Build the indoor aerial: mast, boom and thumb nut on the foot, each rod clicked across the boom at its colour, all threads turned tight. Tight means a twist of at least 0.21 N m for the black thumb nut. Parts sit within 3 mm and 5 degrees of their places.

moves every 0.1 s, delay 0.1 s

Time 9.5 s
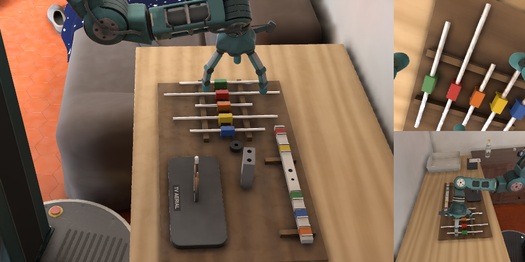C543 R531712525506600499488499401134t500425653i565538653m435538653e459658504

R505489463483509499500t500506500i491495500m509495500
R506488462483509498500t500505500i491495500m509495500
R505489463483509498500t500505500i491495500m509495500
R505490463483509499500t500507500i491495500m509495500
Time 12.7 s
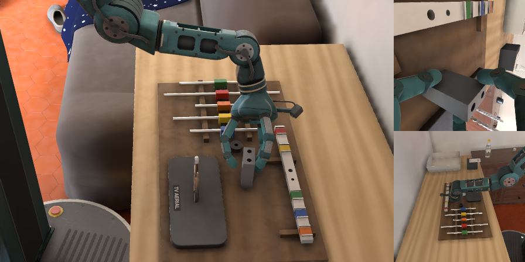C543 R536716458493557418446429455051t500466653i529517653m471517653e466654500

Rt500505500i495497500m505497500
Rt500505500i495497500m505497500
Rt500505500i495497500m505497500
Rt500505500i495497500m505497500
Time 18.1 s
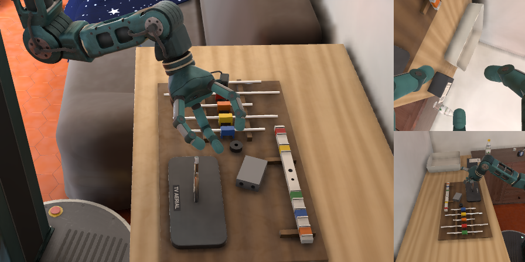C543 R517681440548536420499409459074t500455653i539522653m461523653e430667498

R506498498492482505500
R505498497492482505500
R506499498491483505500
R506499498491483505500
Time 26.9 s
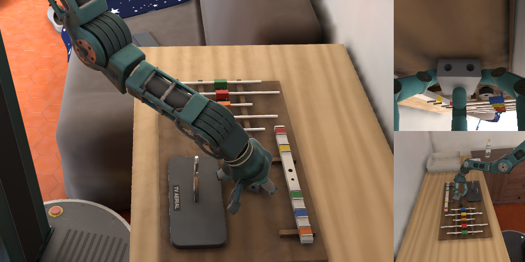C543 R536720456519580556431470566035t500463652i531518652m495503651e461651472

R500493500t500510497i488492496
R500495500t500511497i487492496
Rt500512497i486491495
Rt500513496i485489494
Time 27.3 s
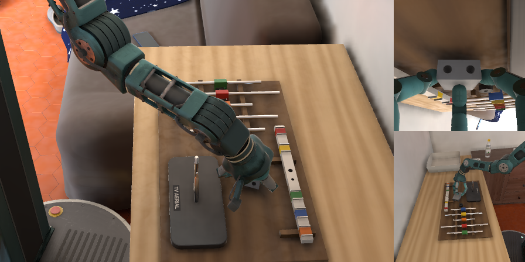C543 R536718456519580556431470566031t500464652i530517652m500500649e461652473

Ri484489493m503498498
R500499500501501500500t500514496i483488493
R500497500503504501500t500515495i482487492m504497497
R500495499506507503500t500516495i481486492
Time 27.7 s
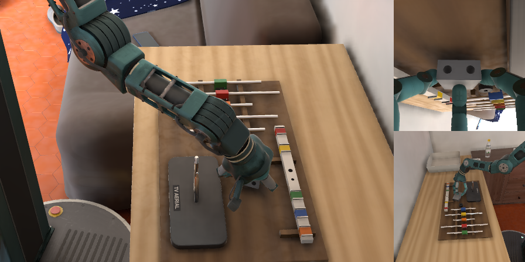C543 R536718456519580557431470566030t500464652i530517652m500500648e461652473

R499493497510510504500t500517494i480485491m504497497
R498491496512512505500t500518493i479484490m505497497
R497489496513513506500t500519493i479483490
R496488495513513507500t500520493i478482489m505496497
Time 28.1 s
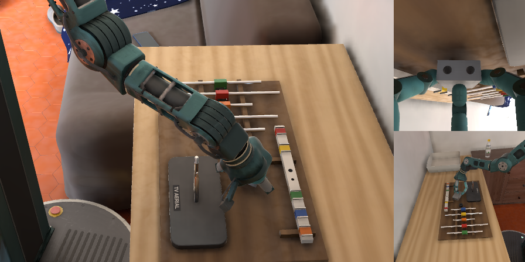C543 R536715455523574563442458570031t500464652i530517652m501499648e461650470

R496488494513513506500t500521493i477481488m506496496
R496488494513513506500t500522492i476480487m506496495
R495487494514513506500i475479486m507495494
R495486493514514506500t500523491i475479486m507496495
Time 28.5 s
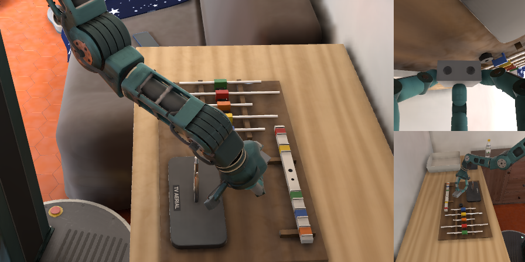C543 R535710453530564571460440570031t500465652i530517652m502499648e462648466

R495487493513513506500i475479485m505496496
R495487493513513506500i475478485m505497497
R495487493513513507500t501522492i475478486m504497498
R495486494514513507500i476478486m504498498
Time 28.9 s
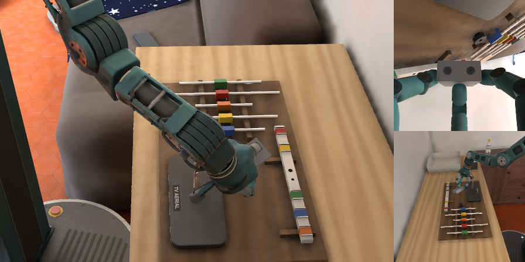C543 R533704450539552576480425563031t500465652i530517652m502499647e461647463

R495486494514513506500i476478486m503498498
R495487495513513506500t501522491i476478486m502498498
R495488495513513506500i476478486m502499499
R496488496513513506500t501523491i476478486m501499499
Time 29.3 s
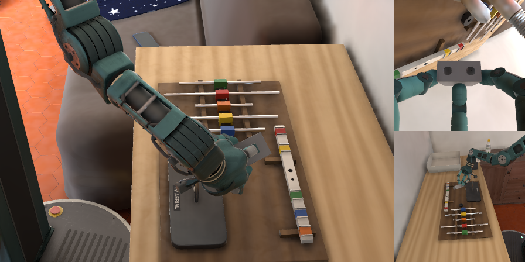C543 R531699448550542576498413549031t500465652i530517652m502499648e459647460

R497488496513513506500i476477486m501499500
R496488496513513506500i476477486
R496489497514513505500t501522491i476477485
R496489497514513505500t501522491i476477485
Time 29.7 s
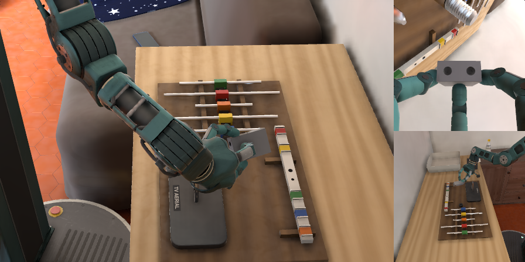C543 R530693446561533572514406530031t500465652i530517652m502499648e456648460

R497489498514513506500t501522491i477477485
R496490498514513506500t501523491i477476485
R496491498514513506500t501523491i477476485
R496491498513513506500t501523491i477476485
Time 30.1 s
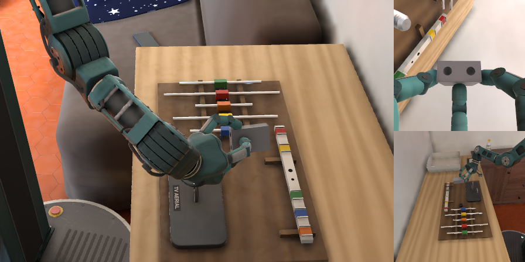C543 R529689445572524565526404507031t500465651i530517652m502499648e452650460

R496492499513512506500t501523491i477476485m501499500
R496492499514512505500t501523491i477476485
R495493499514513505500t501523491i477476485m501499500
R495493500514513506500t501523491i477476485
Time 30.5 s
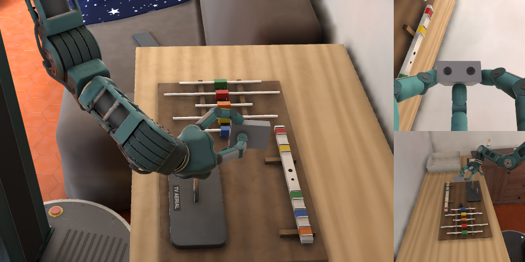C543 R528685444581519555534407483031t500465651i530517652m502499648e449653462

R494494500514513506500t501523491i477476485
R494495500514513506500t501523491i477476485
R493496500514512506500t501523491i477476485
R494496500513512506500t501522491i477476485
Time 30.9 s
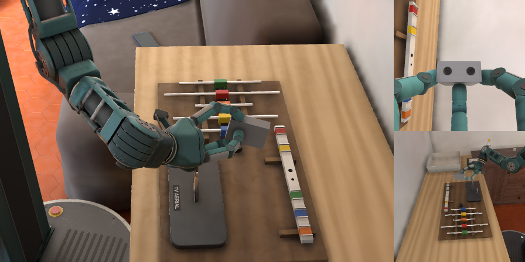C543 R526683443589518542536416459031t500465651i530517652m502499648e444656466

R493496500514512506500t501522491i477476485
R492497501514513506500t501523491i477476485
R491497501514513506500t501523491i477476485m501499499
R491498501514512506500t501523491i477476485
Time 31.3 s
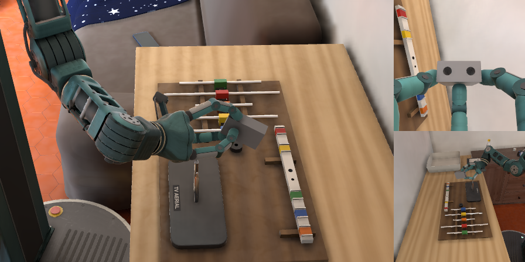C543 R523681442594519529534430437031t500465651i529517652m502499648e440659471

R491498500514512507500t501522491i477476485
R491498500514512507500t501522491i477476485
R491499501514512507500t501522491i477476485m501499500
R491499501514511507500t501522491i477476485
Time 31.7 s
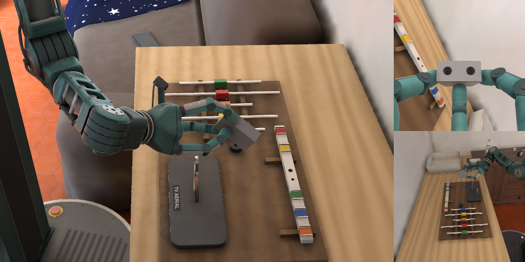C543 R519681442596524516527448419031t500465651i529517652m502499648e436662476

R490499500514511507500t501522491i477476485
R489499500514511507500t501522491i477476485
R489499500514511507500t501522491i477476485
R489500500515511508500t501522491i477476485
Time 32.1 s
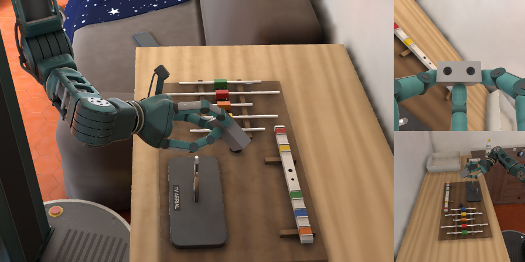C543 R515681442594532506517468407031t500465651i529517652m502499648e432664480

R489500499515511508500t501522491i477476485
R489500499515510508500t501522491i477476485
R489500499515510508500t501522491i477476485
R489500499515510508500t501522491i477476485
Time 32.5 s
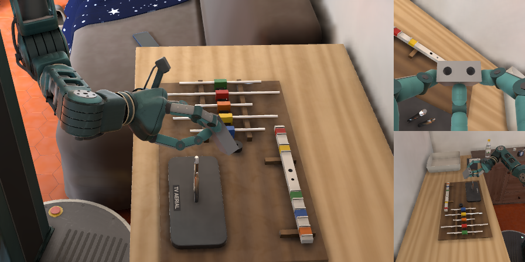C543 R510681442590543500505490401031t500465651i529517652m502499648e430665483

R490500499514509508500t501522491i477476485
R490501499515509509500t501522491i477476485
R491502499515509509500t501522491i477476485
R492503499515508509500t501522491i477476485
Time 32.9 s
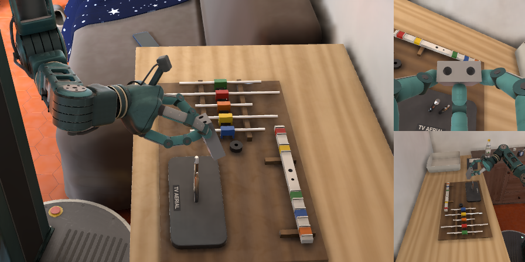C543 R506681441584554498491510401031t500465651i529517652m502499648e429665484

R494504499515508509500t501522491i477476485
R495504499515508509500t501522491i477476485
R497504499512507507500t501522491i477476485
R498503500509505505500t501522491i477476485
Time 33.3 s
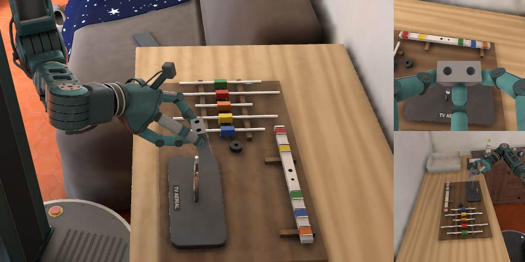C543 R503683441576565502477529407031t500465651i529517652m502499648e429665483

Rt501522491i477476485
R500500500t501522491i477476485
R500500500500500500500t501522492i477476485
Rt501522492i477476485
Rt501522491i477476485
R500499500499500502500t501522491i477476485
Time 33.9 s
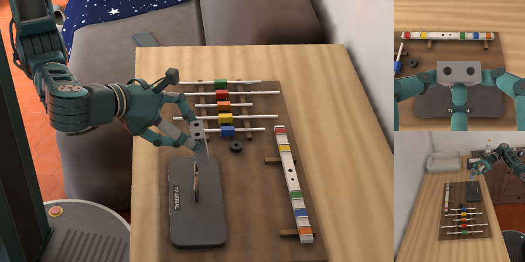C543 R502684441573568504471536411031t500465651i529517652m502499648e429665482

R500498500499500505500t501522491i477476485
R501498500499500506500t501522492i477476485
R501499500499500506500t501522492i477476485
R500499500499500506500t501522492i477476485
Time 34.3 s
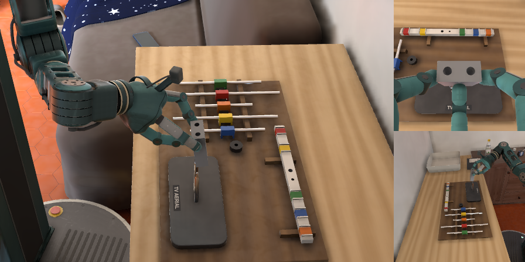C543 R502684441569572503469533411031t500465651i529517652m502499648e430665481

R500499500500500505500t501522491i477476485
R500499500500500503500t501522491i477476485
Rt501522491i477476485
Rt501522492i477476485
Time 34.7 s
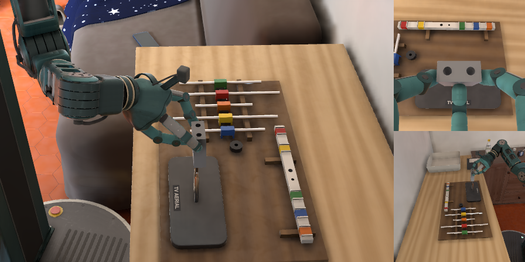C543 R502684441564577502467530411031t500465651i529517652m502499648e431664480

Rt501522492i477476485
Rt501522492i477476485
R499502501500500502500t501522491i477476485
R499504501499500504500t501522491i477476485
R499505501499500504500t501522492i477476485
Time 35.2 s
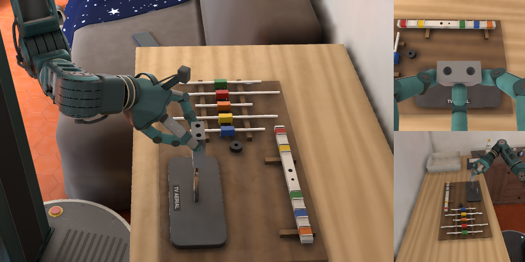C543 R502684441562578502466529411031t500465651i529517652m502499648e431664480

R500505500t501522492i477476485
R500506500t501522492i477476485
R500505500t501522491i477476485
Rt501522491i477476485
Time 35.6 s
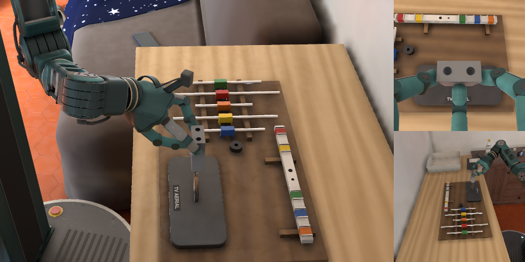C543 R502687441560580502465528410031t500465651i529517652m502499648e432664480

Rt501522492i477476485
Rt501522492i477476485
Rt501522492i477476485
R499501500t501522492i477476485
R499505500t501522492i477476485
R500509500501501500500t501522491i477476485
R500511500t501522491i477476485
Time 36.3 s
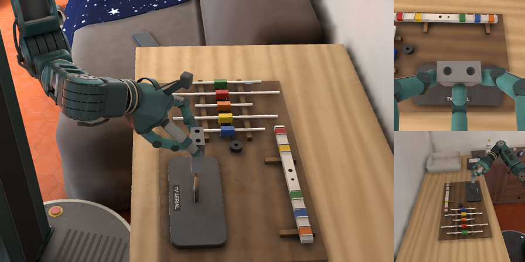C543 R501688441560580502466528410031t500465651i529517652m502499648e431664481

R500514500t501522492i477476485m500499500
R499519500t501522492i477476485
R500524500t501522492i477476485
R500526501t501522491i477476485
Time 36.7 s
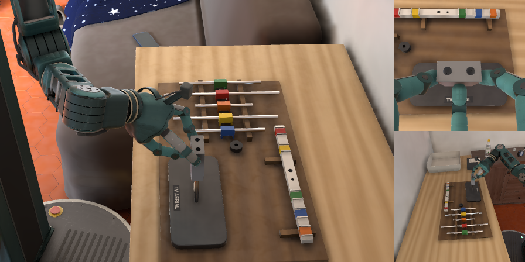C543 R501694441560580502465529411031t500465651i529517652m502499648e431665482

R500527501t501522491i477476485
R499526500t501522491i477476485
R500525500t501522491i477476485
R500519500i477476485
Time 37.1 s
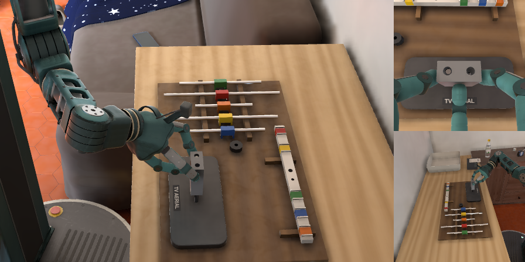C543 R501705441560580502465529411031t500465651i529517651m501499648e430665483

R500512500i477476485
R500506500i477476485
R500504500t501517494i480485490
R500502500t500506499i494493498
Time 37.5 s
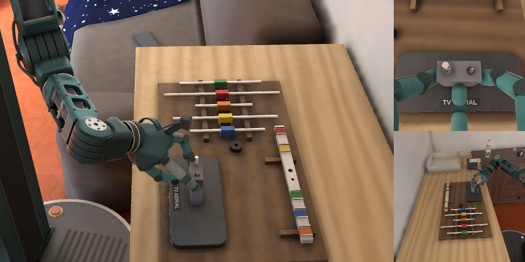C543 R501712441560580502465529411031t500465651i529517651m501499648e430665483

Rt500499500i501500500m499500500
Rt500499500m499501500
Rt500499500i501501500m497501500
Rt500498500i501501500m497502501
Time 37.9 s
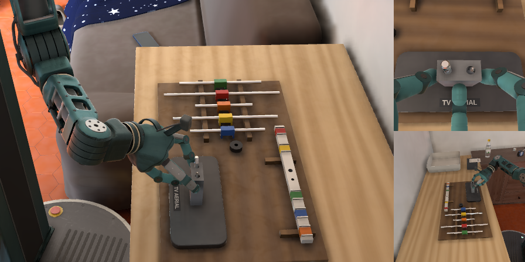C543 R501712441560580502465528411033t500462652i531518652m501499648e430665483

Rt500495500i504503500m492505501
Rt500487500i511506500m481511503
Rt500487500i512507500m474515503
Rt500492500i507504500m473516503
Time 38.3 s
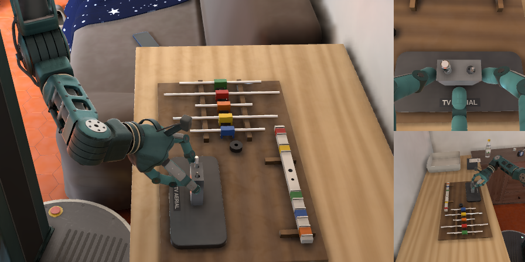C543 R501712441560580502465528411045t500457652i536521652m493504649e430665483

Rt500499501i501501501m477513502
Rt500502501i498499501m485509501
Rt500504500i497498500
Rt500504500
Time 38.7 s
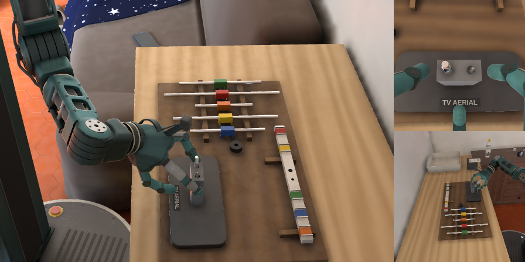C543 R501712441560580502465528411076t500450652i542524653m465520653e430665483

Rt500504500
hold
hold
R498487501502504501500
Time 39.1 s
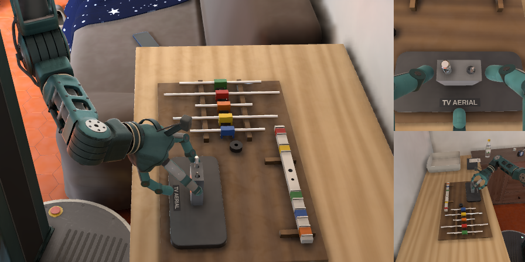C543 R501712441560580502465528411074t500454652i540523652m461522653e430665483

R498474503504508503500t500503500i498499500m503499500
R503466508505513505500t500508500i493496500m507496500
R510465514506515506500t500512500i490494500m510494500
R520471518508516507500t500505500i491495500m505497500
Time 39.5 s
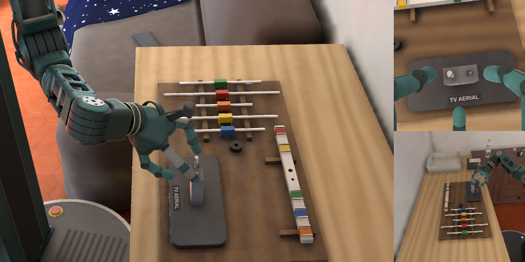C543 R502702443556583498451531418065t500460653i536521652m465520653e429666486

R528481519509516508500t500505500i496498500m504497500
R538492517508516508500i498499499m503498499
R544500513508517507500t500510497i491495497m511493496
R549507510508517507500t500503499i497498499m504498499
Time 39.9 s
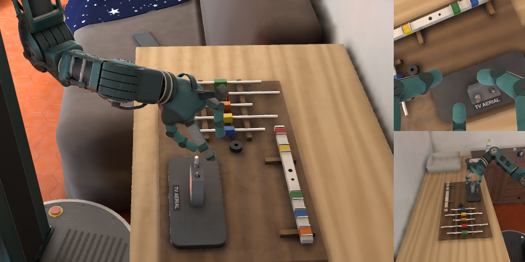C543 R514695450545589496431532435051t500466652i530517652m471517652e432666488

R552512508508516507500t500499500i500500501m498501501
R553516506507516508500
R553519505507517508500t500497501
R550521503507517508500
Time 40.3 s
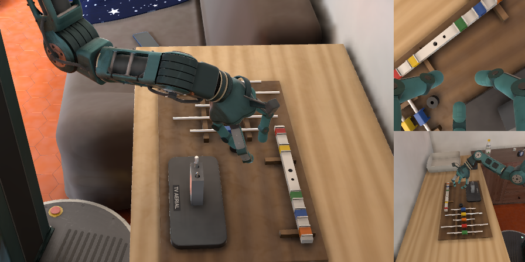C543 R535700454534594497414529457048t500468652i528516652m472516652e444662485

R545523503506516508500
R538525501506516508500
R529526501506516508500
R518523500505513507500
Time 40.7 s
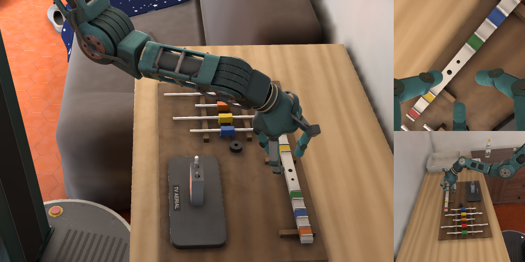C543 R553710455522598499404521481049t500467652i528516652m471517652e462654481

R508518500503510505500
R502510499
hold
hold
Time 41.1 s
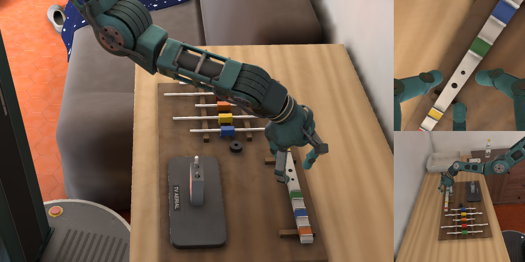C543 R557716455516599501402516493049t500467652i528516652m471517652e471648480

R499500500
R500501500
R500508500
R500514500500501501500
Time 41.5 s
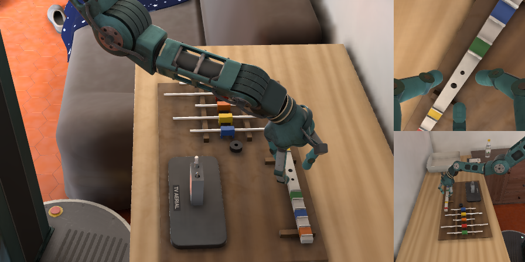C543 R557716455516599501402516493049t500467652i528516652m471517652e471648480

R500517500
R500515500
R500509500
hold
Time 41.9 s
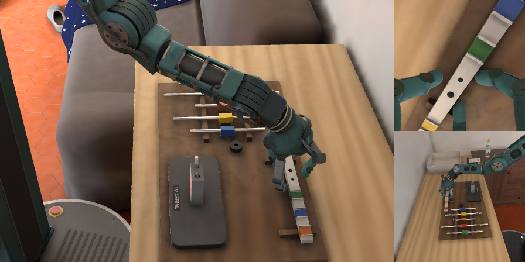C543 R556723455515599501401515494049t500467652i528516652m471517652e473646479

hold
Rt500502500i498499500m502499500
Rt500504500i496498500m504497500
Rt500504500
Rt500504500i496498500m504497500
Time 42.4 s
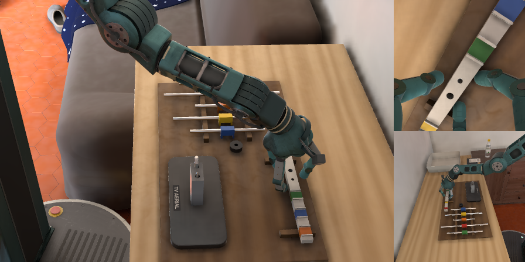C543 R556723455515599501401515494044t500469652i526515652m474515653e473645479

Rt500504500i496498500m504497500
Rt500504500i496498500m504497500
Rt500504500i496498500m504497500
Rt500504500i496498500m505497500
